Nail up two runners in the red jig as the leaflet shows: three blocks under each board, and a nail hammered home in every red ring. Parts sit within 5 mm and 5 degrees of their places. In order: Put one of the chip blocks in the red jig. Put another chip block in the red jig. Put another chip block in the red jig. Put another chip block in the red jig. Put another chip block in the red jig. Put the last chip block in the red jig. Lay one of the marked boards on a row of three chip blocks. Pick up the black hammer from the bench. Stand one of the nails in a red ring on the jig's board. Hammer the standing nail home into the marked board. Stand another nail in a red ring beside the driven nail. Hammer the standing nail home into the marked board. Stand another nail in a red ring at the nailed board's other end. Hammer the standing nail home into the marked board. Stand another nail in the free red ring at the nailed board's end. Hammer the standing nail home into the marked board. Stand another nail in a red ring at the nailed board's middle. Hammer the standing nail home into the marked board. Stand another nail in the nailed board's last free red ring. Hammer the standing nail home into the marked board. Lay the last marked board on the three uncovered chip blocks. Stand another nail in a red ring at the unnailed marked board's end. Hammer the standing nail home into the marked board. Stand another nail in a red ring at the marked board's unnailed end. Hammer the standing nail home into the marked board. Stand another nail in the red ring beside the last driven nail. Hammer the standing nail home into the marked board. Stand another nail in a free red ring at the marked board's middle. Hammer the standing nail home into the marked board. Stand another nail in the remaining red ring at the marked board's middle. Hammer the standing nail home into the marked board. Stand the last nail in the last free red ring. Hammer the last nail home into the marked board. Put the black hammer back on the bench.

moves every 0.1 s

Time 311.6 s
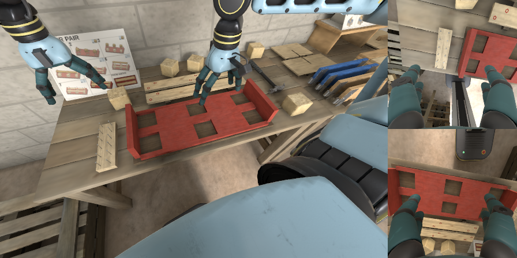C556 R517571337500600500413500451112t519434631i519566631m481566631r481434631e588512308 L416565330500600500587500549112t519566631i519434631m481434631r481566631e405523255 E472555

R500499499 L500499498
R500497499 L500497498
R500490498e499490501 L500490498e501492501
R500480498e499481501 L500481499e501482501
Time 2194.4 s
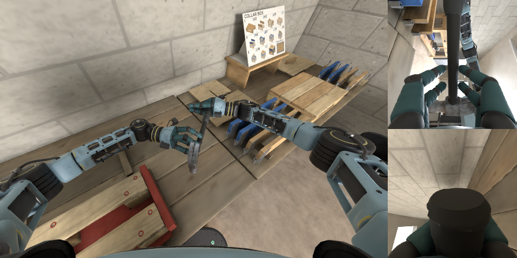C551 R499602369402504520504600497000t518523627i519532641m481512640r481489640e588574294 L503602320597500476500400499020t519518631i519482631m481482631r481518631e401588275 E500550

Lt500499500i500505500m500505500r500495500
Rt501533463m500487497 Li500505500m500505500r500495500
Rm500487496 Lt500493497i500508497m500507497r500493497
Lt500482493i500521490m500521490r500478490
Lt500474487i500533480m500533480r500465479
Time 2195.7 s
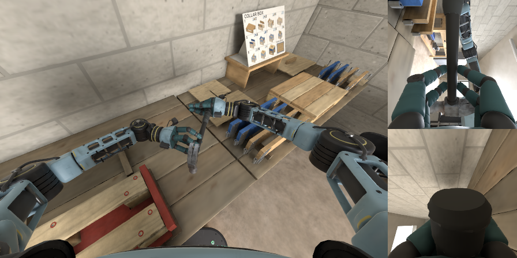C551 R499602369402504519504600499000t519521628i519532641m481511640r481489640e588574294 L503603320597501476500400499013t519514630i519485631m481485631r481514630e401588275 E500550

Rt500469512i500507499m500523501r500475500
Rt500444511i500522495m500540497r500454495
Rt500422500i500537490m500546492r500456492
Rt500442492i500527491r500464489
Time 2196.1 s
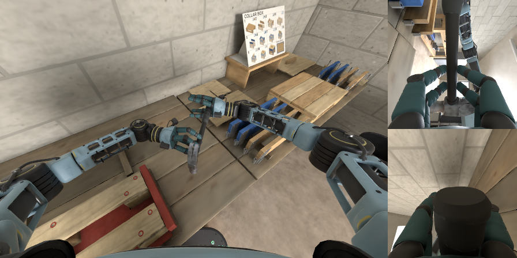C551 R499602369402504519504600498085t519454639i519555636m481552637r481446637e588574294 L503603320597501476500400499013t519514630i519485631m481485631r481514630e401588275 E500550

Rt500469491i500517493m500521492r500484493
Rt500489495r500492496
hold
R501499498m500502499
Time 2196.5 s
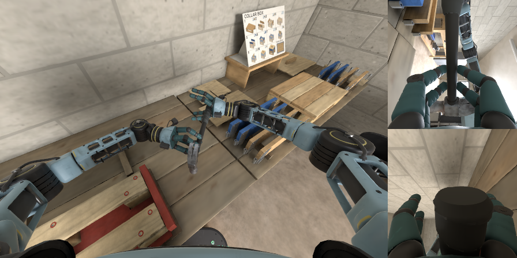C551 R499602369402504519504600497112t519435631i519566631m481566631r481435632e588574294 L503603320597501476500400499013t519514630i519485631m481485631r481514630e401588275 E500550

R509498496r500499499
R520498494
R539497490
R553497487
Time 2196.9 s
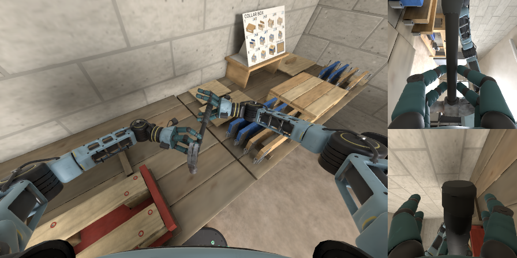C551 R508601367402505520504600497112t519434631i519566631m481566631r481434631e593573292 L503603320597501476500400499013t519514630i519485631m481485631r481514630e401588275 E500550

R563496485500500500500 Lt500477489i500537476r500466479
R567497486e530491480
R568498490e523491484
R568498494e516492488
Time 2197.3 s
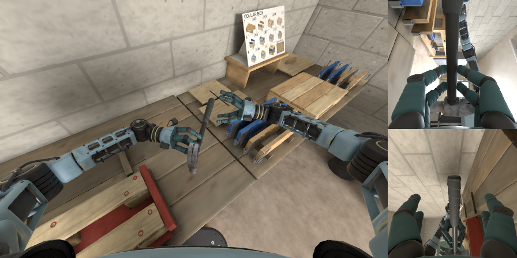C551 R531601364402505520504600497112t519434631i519566631m481566631r481434631e604571285 L503603320597501476500400499013t519514630i519485631m481485631r481514630e401588275 E500550

R568499497
R568499498
R568499498
R564499498
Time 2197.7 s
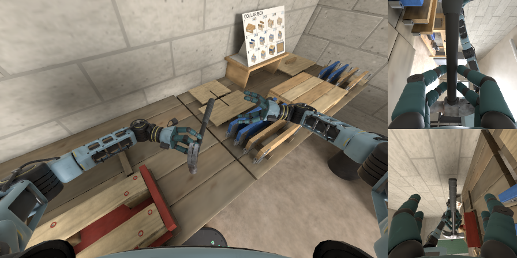C551 R555601364402504520504600497112t519434631i519566631m481566631r481434631e608569282 L503603320597501476501400499013t519514630i519485631m481485631r481514630e401588275 E500550

R545499498
R522499498
hold
hold
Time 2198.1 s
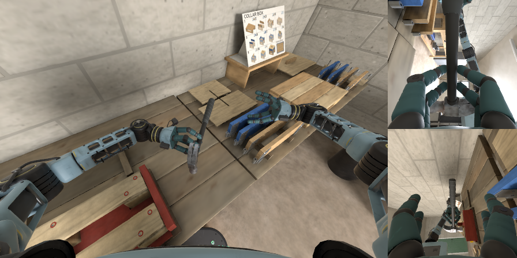C551 R564601364402504520504600497112t519434631i519566631m481566631r481434631e607570282 L503603320597501476501400499013t519514630i519485631m481485631r481514630e401588275 E500550

hold
L499499500500499502500
L497501502500498506500
L495503505498495512500
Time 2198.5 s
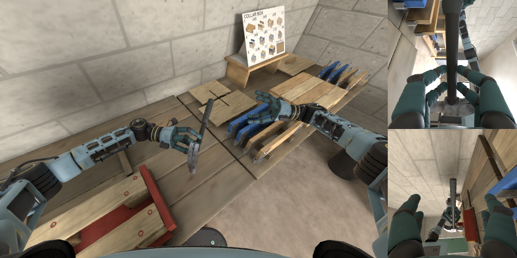C551 R564601364402504520504600497112t519434631i519566631m481566631r481434631e607570283 L502604320597505477505400500013t519514630i519485631m481485631r481514630e400587275 E500550

L493505508498493516500
L492505509497492519500
L491506510497492520500
L491506510497491520500
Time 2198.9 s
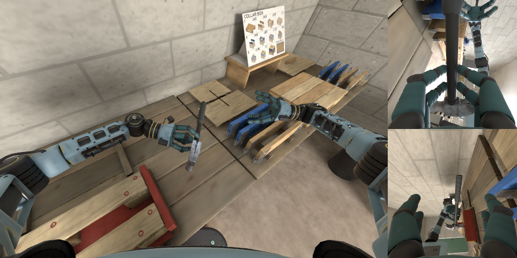C551 R564601364402504520504600497112t519434631i519566631m481566631r481434631e607570283 L500607324596526486527404506013t519514630i519485631m481485631r481514630e396580276 E500550

L491507511497491520500e493472510
L492506510497491520500
L492506510497491520500
L492506510496491521500
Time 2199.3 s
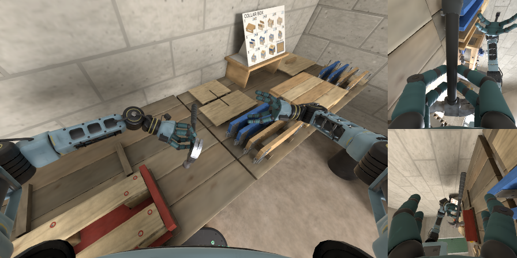C551 R564601364402504520504600497112t519434631i519566631m481566631r481434631e607570282 L497610328588548494548414514013t519514630i519485631m481485631r481514630e394571279 E500550

L492506511497491521500
L492506511497492521500
L492506511497492520500t500478489i500537475m500536476
L493506510497491520500
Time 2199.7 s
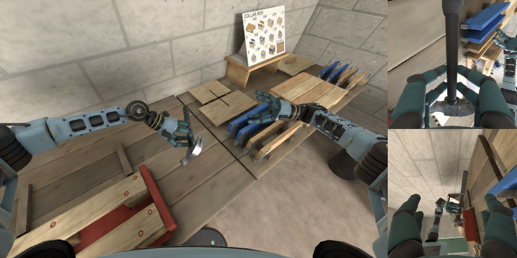C551 R564601364402504520504600497112t519434631i519566631m481566631r481434631e607570282 L494614333573568500566429524013t519514630i519485631m481485631r481514630e396562284 E500550

L493505510497491521500
L493505510497491521500
L492506511497491521500
L492506511497491520500
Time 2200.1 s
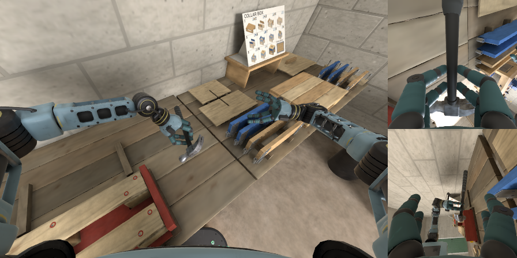C551 R564601364402504520504600497112t519434631i519566631m481566631r481434631e607570282 L491617337554584503579449535013t519514630i519485631m481485631r481514630e401555289 E500550

L493506511497491520500
L493506510497491521500
L494507510496491521500
L494507510496491521500
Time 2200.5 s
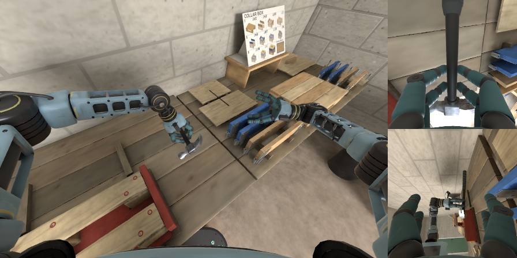C551 R564601364402504520504600497112t519434631i519566631m481566631r481434631e607570282 L489621340534594504584468544013t519514630i519485631m481485631r481514630e410550295 E500550

L494507511497492520500
L494509510497492520500
L494512509498493518500
L495520506498494515500
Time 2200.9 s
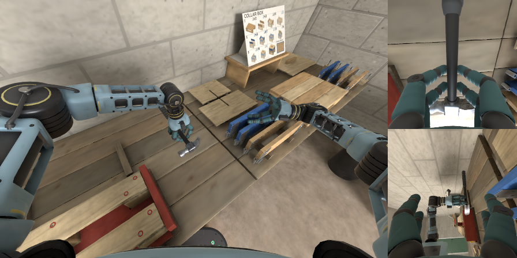C551 R564601364402504520504600497112t519434631i519566631m481566631r481434631e607570282 L486626345508600501584493554013t519514630i519485631m481485631r481514630e421548300 E500550

L496528504499496511500e528510507
L497539501499497506500e523517505
L499544500
L499542498
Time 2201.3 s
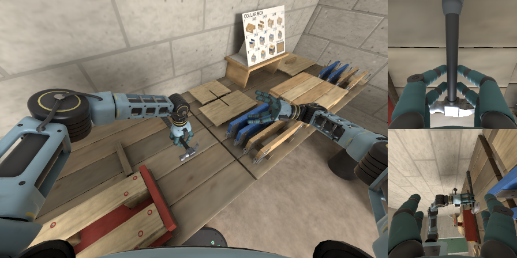C551 R564601364402504520504600497112t519434631i519566631m481566631r481434631e607570282 L485640346500600500582500558013t519514630i519485631m481485631r481514630e429553302 E500550

L499536498500500500500
L499526497
L500517497t500478490i500537474m500537475r500466479
L500508498
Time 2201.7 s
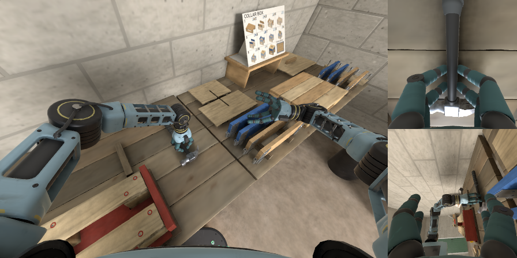C551 R564601364402504520504600497112t519434631i519566631m481566631r481434631e607570282 L485650346500600500582500558013t519514630i519485631m481485631r481514630e433560301 E500550

hold
hold
Lt500477489i500536476m500535477r500465478
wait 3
L498497499
L498496499
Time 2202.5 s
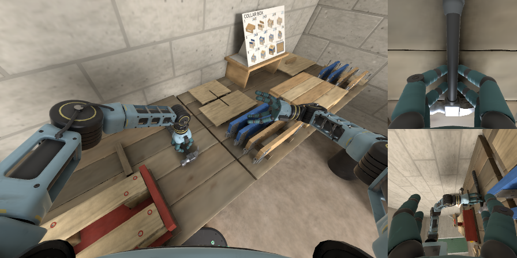C551 R563601364402504520504600497112t519434631i519566631m481566631r481434631e606570282 L485650346500600500582500558013t519515631i519486630m481486630r481515631e433560302 E500550

hold
hold
L499497498
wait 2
Lt500488495i500520490m500520490r500481491
Lt500499500i500499500m500501500r500501500
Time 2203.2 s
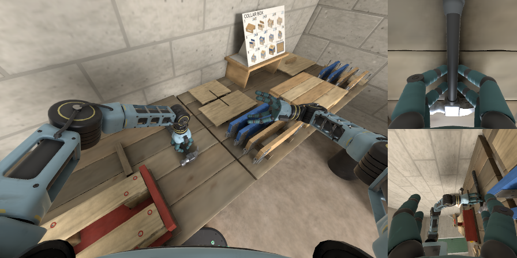C551 R564601364402504520504600497112t519434631i519566631m481566631r481434631e607570282 L485650346500600500582500557014t519515631i519485630m481485630r481516631e432560301 E500550

Lt500502500i500498500m500498500r500502500
Lt500504500i500496500m500496500r500504500
Lt500510500i500490500m500490500r500510500
Lt500514500i500486500m500485500r500513500
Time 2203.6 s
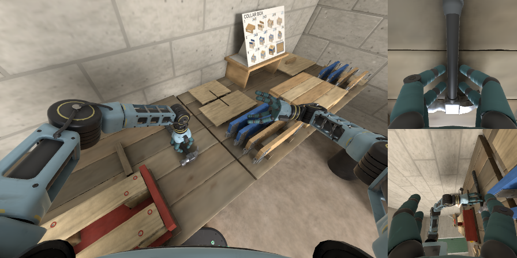C551 R564601364402504520504600497112t519434631i519566631m481566631r481434631e606570283 L485650346500600500582500557029t519523631i519478631m481478631r481523631e432560302 E500550

Lt500510500i500489500m500489500r500510500
Li500494500m500494500
hold
hold
L499490499
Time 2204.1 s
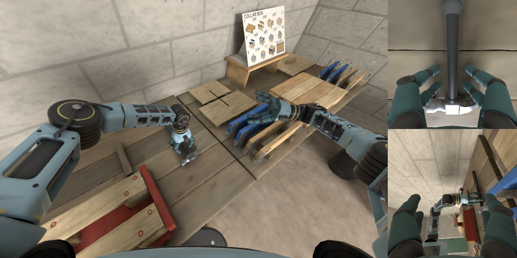C551 R564601364402504520504600497112t519434631i519566631m481566631r481434631e606570283 L485650346500600500582500557044t519530631i519470631m481470631r481530631e432560302 E500550

L499474499
L499459499
L499452499
L499450498
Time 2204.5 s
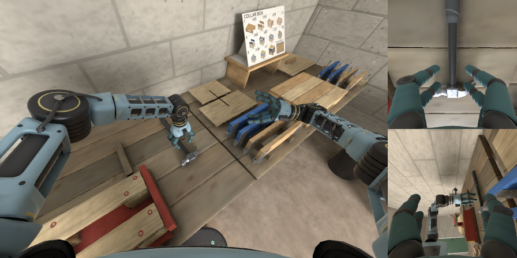C551 R564601364402504520504600497112t519434631i519566631m481566631r481434631e606570283 L485636346500600500582500557044t519531631i519470631m481470631r481530631e429554302 E500550

L499449499
L499449499
L499450499
L499459499
